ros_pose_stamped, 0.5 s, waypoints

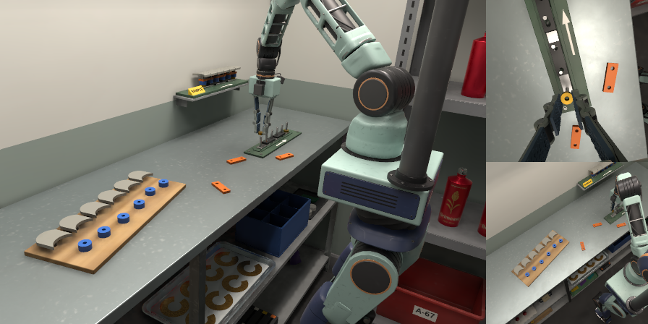R 483 -286 89, 0 0 -100, -100 0 0, 21. Base. Camera -156 963 531, 46 -80 -38, -86 -51 6
pose: {position: {x: 0.4832, y: -0.2858, z: 0.0888}, orientation: {x: -0.709, y: 0.705, z: 0.000, w: 0.001}}
gripper: {position: 0.0205}
base: {forward: 0.0000, left: 0.0000, turn_left: 0.000}

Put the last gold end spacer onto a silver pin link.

pose: {position: {x: 0.4818, y: -0.2862, z: 0.0819}, orientation: {x: -0.709, y: 0.706, z: 0.001, w: 0.001}}
gripper: {position: 0.0100}
base: {forward: 0.0000, left: -0.0001, turn_left: 0.000}
